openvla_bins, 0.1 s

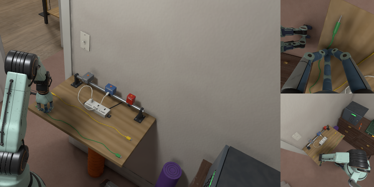R -561 100 1435, -17 73 66, 64 -43 63, 0, tips 0 -7 147, 7 4 147, -7 4 147. Base. Camera 1150, 16 -72 -67

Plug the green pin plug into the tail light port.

128 130 129 128 129 128 0 128 128 128 128 128 128 128 128 128 128 128 128
